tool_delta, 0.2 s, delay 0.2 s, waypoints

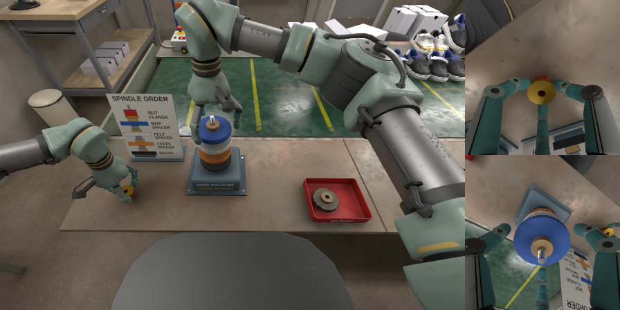R -53 362 406, 0 100 0, -100 0 -1, 112, tips 0 -64 147, 55 32 147, -55 31 147. L -339 567 322, 0 100 0, -100 0 0, 42, tips 0 28 146, 27 -15 147, -25 -14 146. Base. Head 0 50. Camera 1384, 0 77 64, 100 0 0

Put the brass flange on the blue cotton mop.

R511433478499499500501t500500500i501500500m500500500 L499500481501500500485t500484494i479512490m519510491 B500500500 E500499
